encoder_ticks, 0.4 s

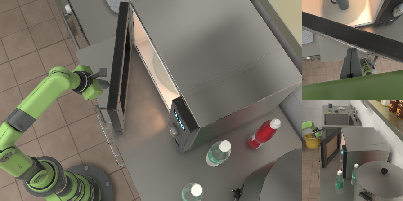R joints -3 -3 80 -33 82 -6, 398 -18 291, 55 -13 -83, -24 -97 0, 0. Camera 176 -453 1374, 25 25 -93, 73 -69 1
2017,2018,2962,1668,2985,1977,0

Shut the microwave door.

2122,2141,2824,1717,2975,1896,0
